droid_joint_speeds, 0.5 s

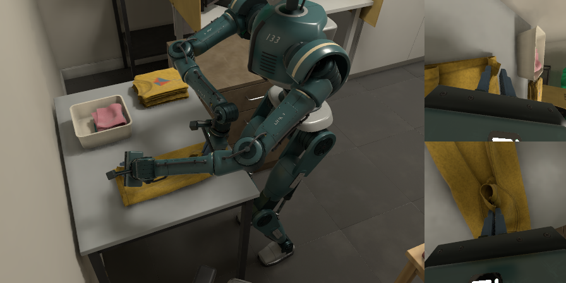R joints 75 -8 -103 92 62 -96 104, 355 78 50, 27 -22 -94, -6 -98 21, 3. L joints 59 18 -67 48 107 -47 -7, 638 39 46, 27 -74 -62, -29 -68 68, 20. Torso joints 392. Base. Camera 694 967 988, -28 -68 -68, -92 38 0

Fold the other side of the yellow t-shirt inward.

[0.00, 0.00, 0.00, 0.00, 0.00, 0.00, 0.00, 0.96, 0.15, 0.13, -0.31, 0.24, -0.21, 0.13, 0.46, 0.76, -0.001, 0.000, 0.000, 0.000]
